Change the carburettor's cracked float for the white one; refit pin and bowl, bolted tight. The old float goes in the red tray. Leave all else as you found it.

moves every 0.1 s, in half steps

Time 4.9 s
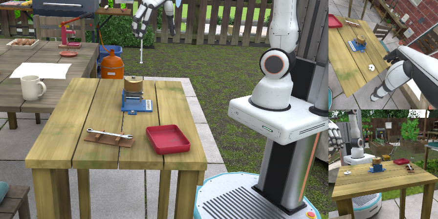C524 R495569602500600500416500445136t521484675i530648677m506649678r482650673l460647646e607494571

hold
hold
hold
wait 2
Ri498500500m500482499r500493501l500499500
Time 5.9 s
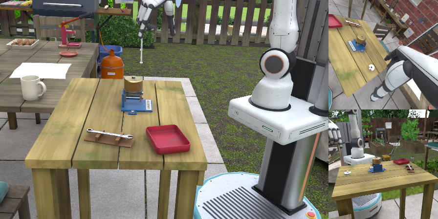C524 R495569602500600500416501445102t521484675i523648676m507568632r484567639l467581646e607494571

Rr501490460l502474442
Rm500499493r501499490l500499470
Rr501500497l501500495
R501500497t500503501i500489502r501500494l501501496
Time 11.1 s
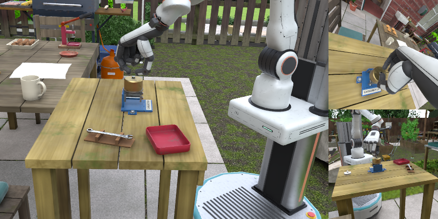C524 R478593529500600500412500548005t524547654i525586657m509561606r486557594l470555584e598495560

R503516501
R501506502
R501502502500500500500
hold
hold
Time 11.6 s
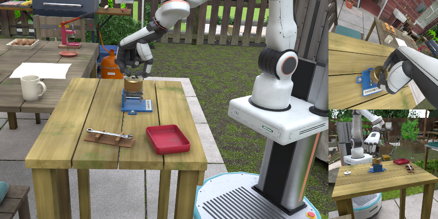C524 R477595529500600500413500550005t524547654i525586657m509561606r486557594l470555584e597495559

R503500501
hold
R501502502
R501502502i501500499
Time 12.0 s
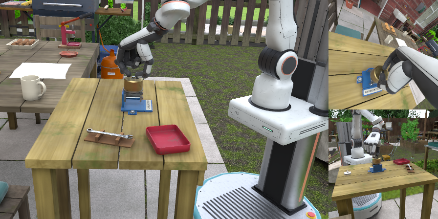C524 R478595529500600500413500550005t524547654i525586657m509561606r486557594l470555584e597495559

R501504502
hold
R503502501i499500500
R503502501
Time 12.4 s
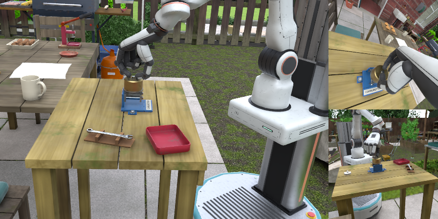C524 R478596529500600500413500550005t524547654i526586656m509561606r486557594l470555584e596496558

R501502502
R501498502
Ri500500501
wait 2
Ri499500501
hold
Rt500504500i500497500
R501498502t500505500i501495500
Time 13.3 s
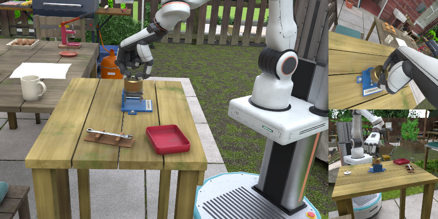C524 R478596529500600500413500550004t524548654i525586657m509561605r486557594l470555584e596496559

hold
R503496501t500503500i501495500
Rt500503500i500495500
Rt500497500i500495500
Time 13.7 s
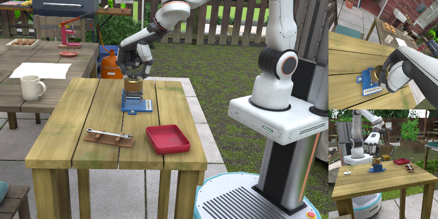C524 R478595530500600500413500550000t525553654i526580657m509561605r486557594l470555584e597495559

Rt500499500i500499499
R501500502t500502499i500497498m500501498r499500499l500500499
R501500502500492500500m500500496r499500496l500501497
R500498500500466500500t500504499i500496499m500500495r500500496l500500496
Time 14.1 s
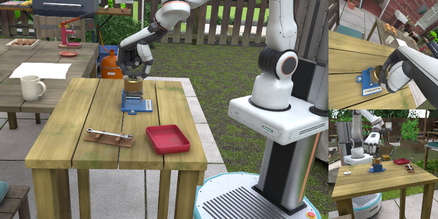C524 R478596529500600500410500544000t524553654i526578656m509562603r486557591l470556582e597495559

R500498500500442500500m500500496r500500496l500501497
R501498502498438501500m500500496r500501497l500501497
R501500502498450501500i501497498
R501500502498458501500m500500498r500501498
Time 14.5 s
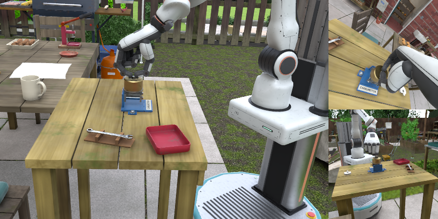C524 R477595530501600501400500508000t524553654i526578657m509562598r486558588l469557579e602494563

R503500501498462501500
R503500501498462501500
R500500500498462501500t501504498i501495498m500500498r500501498l501500499
R500500500498462501500l501500498
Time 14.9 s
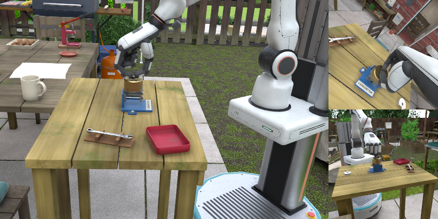C524 R477595530500600501403500475000t524553654i527578656m509562597r486558586l469557578e602494564

R502500499498462501500t501505498m500501497r500501497
R502500499497462499500i501494497l500501498
R502500499497462499500t501506497i501493497m500501497r499501497l500501498
R502500499500458500500
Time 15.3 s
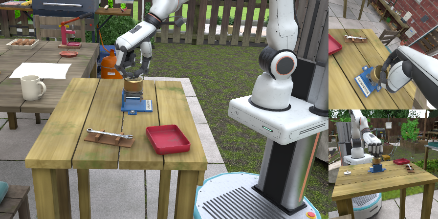C524 R477595529500600501414500448000t524553654i527578657m509563593r486559583l469558575e599495565

R502500499500454500500t502508496i501492496m500500497r499501497l500501498
R502500499497448499500
R502500499497446499500m500501497r500502498l500501498
R502500499500436500500
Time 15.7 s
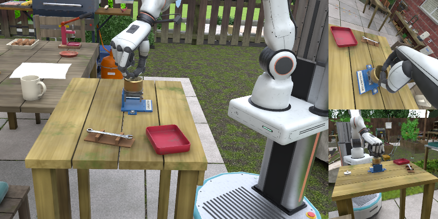C524 R477595529500600501442500419000t524553654i526578657m509564590r485561580l469559573e591497565

R502500499500428500500
R502500499499418498500
R502500499499410498500
R504500498501406497500
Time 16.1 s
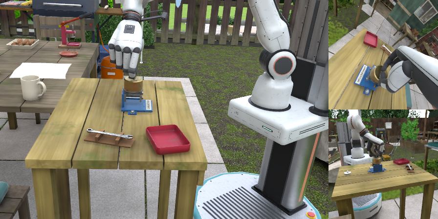C524 R477595528499600500503500400000t525553655i526578657m509564589r486561580l468559573e573503566

R504502498501408497500
R504502498501428497500
R503502501501466497500
R503502501
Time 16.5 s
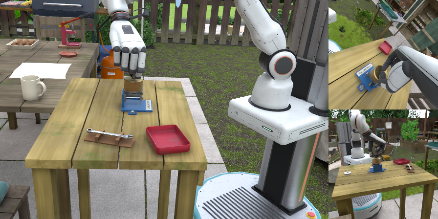C524 R477595528499600499544500410000t525553655i527578656m509564589r486561580l468559573e560512563

hold
hold
R503498501500500500500
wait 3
Rt501505498i501496498r500500499
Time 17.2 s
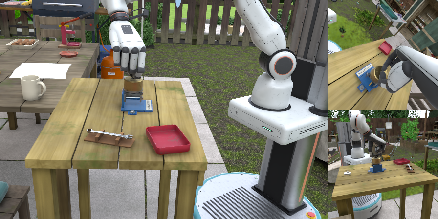C524 R477595528500600499544500410000t525553655i527577656m509564589r486561580l468559573e559513563

Rt500501500i500499500r500500499
Rt500499500i500501500r500500501
Rt500498500i500502500r500500501
Rt500497500i500503500
Rt500497500i499503500
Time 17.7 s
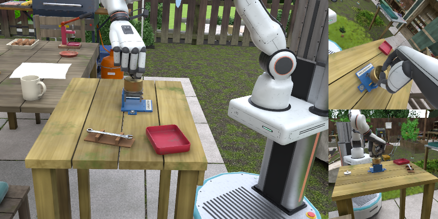C524 R477595528500600499544500410000t525551655i527579657m509564589r486561581l468559573e559513563

Ri499504500m500498506r500499502l500500503
Rm500497510r500497508l501497507
Ri500503500m500497511r500499506l501498504
Ri500501500m500498506r500499503l501498507
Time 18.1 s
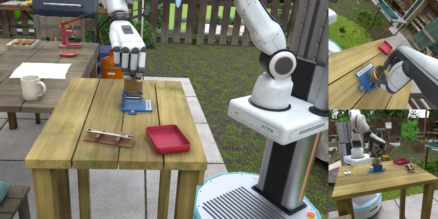C524 R477595528499600499544500410002t525549655i526584657m509561599r486558587l469557578e559513563

R500498500500514500500m500500503r500500503l501499505
R501500502502546499500m500500503l501498504
R502500504502574499500r500500503l501500502
R503498505498588501500m500501503r500500503l501500502
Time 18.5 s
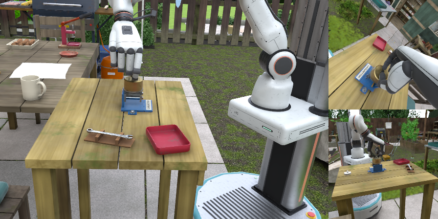C524 R477596528501600501514501401002t525549655i526584657m509560603r486558590l470556583e566507565

R502496504499594503500
R502496504499592503500m500501502r500499502
R504496503500580504500r500499502
R504498503500570504500
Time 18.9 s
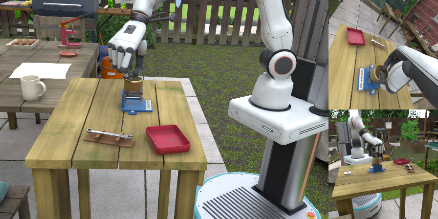C524 R477596529502600500456501410002t525549655i526584657m509561605r486558592l470556585e585498565

R503496501500566504500
R504498503502556504500
R504498500502546504500
R503498501501542502500
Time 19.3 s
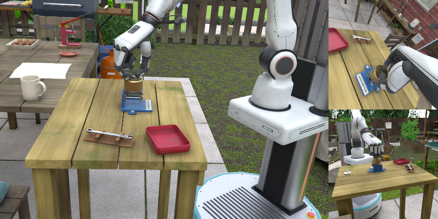C524 R477596529501600500418501442002t525549655i526584657m509561605r486557594l470556585e596495565

R503498501501540502500
R503498501501540502500
R503498501503538501500
R502498499503538501500
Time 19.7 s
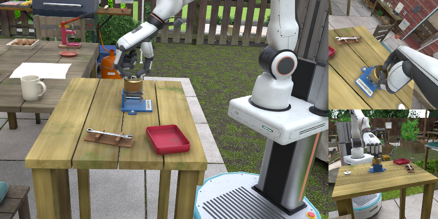C524 R477595530501600499406501466002t525549655i526584657m509561605r486557594l470556585e601494564

R502500499503538501500
R503500501501536502500
R503498501501536502500
R503498501503538501500
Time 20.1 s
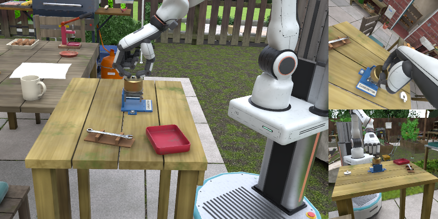C524 R478596530500600499400500497002t525549655i526584657m509561605r486557594l470556585e603494563

R502498499502546499500
R502498499502554499500
R503498501503558501500
R503500501503564501500
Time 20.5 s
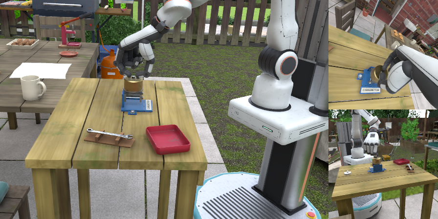C524 R478595530500600499407500536002t525549655i526584657m509561605r486557594l470556585e600495561

R502500499502576499500
R504500498501590497500
R504502498503594496500
R504502498503596496500
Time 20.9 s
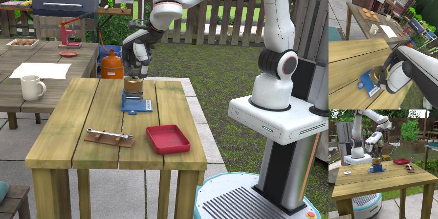C524 R478595530499600499447500585002t525549655i526584657m509561605r486557594l470556585e587499552

R503504496501596497500
R504504498501596497500
R504504498500598496500
R503502496500598496500
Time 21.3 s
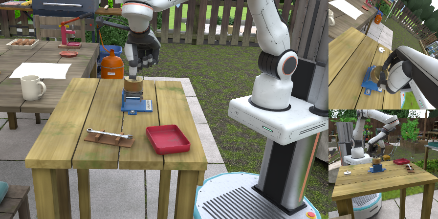C524 R478595529498600500517500598002t525549655i526584657m509561605r486557594l470556585e568510543

R503502496500588496500
R504504498498552496500
R502504499
hold
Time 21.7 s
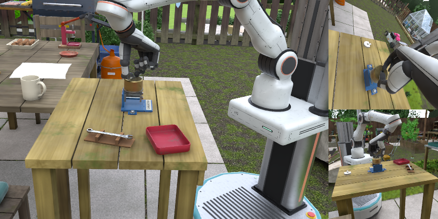C524 R478595529500600500556500583002t525549655i526584657m509561605r486557594l470556585e557519541

hold
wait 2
Rt500504500i500497500
Rt500505500i500495500
R502498504t500505500i500495500
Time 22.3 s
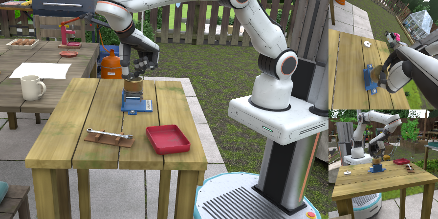C524 R478595528500600500556500583000t525552655i526582657m509561605r486557594l470556585e557519541

R502498504500494500500t500504500i501495500
R502498504500460500500t500499500i501495500
R502498504500424500500t500500499i500499499
R502498504501406502500t500502498i500497497m500501499r500500499l500500499
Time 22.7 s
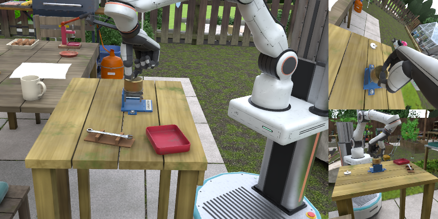C524 R478595529501600500530500595000t524551655i526579658m509561605r486557594l470556585e564514542

R501498502501400502500t500505498i500497497m500500496r500500496l500500496
R502496504499400503500m500499495
R502496504499400503500m500500495r500500496l501500496
R502496504499404503500m500500496r500501496l501501497
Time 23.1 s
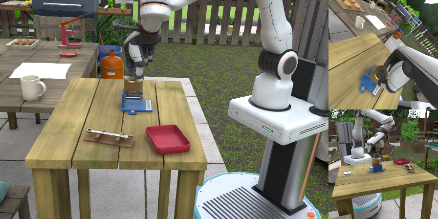C524 R478595529501600500456500590000t525552654i526579656m509561600r486557589l470556581e583501550

R499498503499406503500t500503499m500500496l500501497
R499498503499408503500m500501497r499501497
R499498503499418503500t500504499i500496499m500501497r499501497l500501498
R501498502496434502500t500504498i501496498m500501497r499501497l500501497
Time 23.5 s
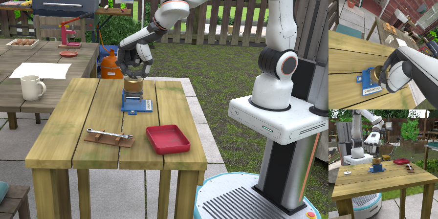C524 R478595530501600501409501542000t525553654i526578656m510562596r486558585l469557578e597495559

R501500502496442502500t500505498i501495498m500500496r500501497l501501497
R501500502498444501500t500505498m500500496r500501497l500501497
R501498502499452503500i501494498m500501496r500501497l500501497
R501500502499460503500r500501497
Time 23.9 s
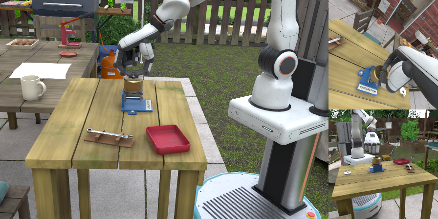C524 R477595529501600501400501502000t524553655i526578656m510563591r486559582l469559574e602494563

R501500502498464501500
R501500502497462499500r500502499
R501500502498462501500
R501500502498462501500
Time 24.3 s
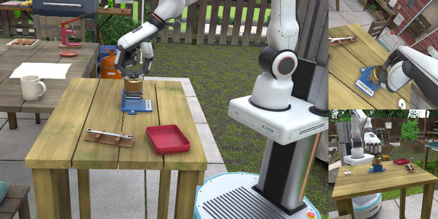C524 R477595529501600501403501477000t524553655i526578657m510564590r486560580l469559573e602494564

R501500502498460501500
R501500502497460499500
R501500502497460499500
R500500500497460499500
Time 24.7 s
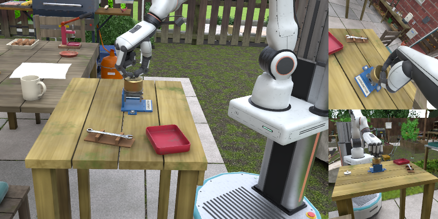C524 R477595529500600501416501446000t524553655i526578657m510564590r486561580l469559573e598495565

R500500500498458501500
R500500500498450501500
R502500499497442499500
R502500499499436498500
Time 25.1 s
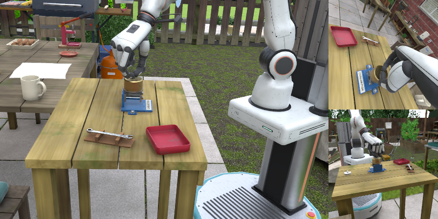C524 R477595529499600501442500419000t524553655i526578657m510564590r486561580l469559573e589497565

R502500499499428498500
R502502499499416498500
R502502499499406498500
R502502499498404496500
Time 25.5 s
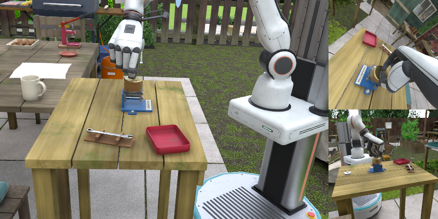C524 R477595529498600501501501400000t524553655i526578657m510564590r486561580l469559573e572504565

R504502498500410496500
R502502499500442496500
R503502501501480497500
hold
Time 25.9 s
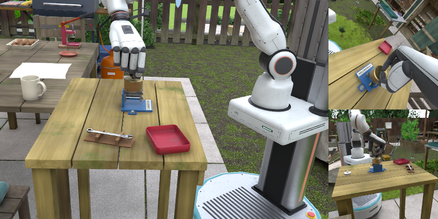C524 R477595528499600500543500410000t524553655i526578657m510564590r486561580l469559573e560512563

hold
R503498501500500500500
hold
hold
Rt502506497m500500499
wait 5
Rt501503499i500497499
Rt500501500i500499500
Rt500499500i500501500
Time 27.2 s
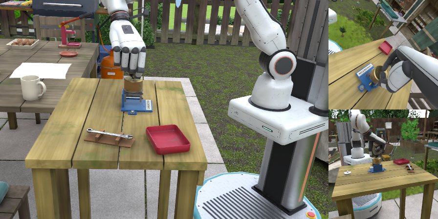C524 R477595528499600500544501410000t524553655i526578657m510564589r486561580l469559573e559512563

Rt500498500i500502500
Rt500497500i500503500
Rt500496500i500504500
Rt500498500i499504500m500499507r500500504l500500503
Rm500497510r500499506l500499505
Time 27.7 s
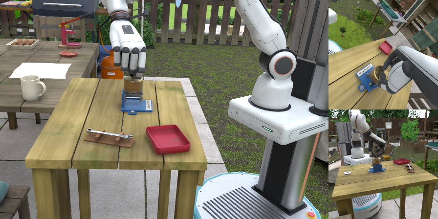C524 R477595528499600500544501410002t524549655i526582657m510563590r486561581l469559573e559512563

Rt501500500m499499512r500495507l501498504
Ri500501500m499500508r500497508l501497507
R501498502499522498500m499502505r499500505l501499504
R499500503499558498500m500500503r500501505l500501504
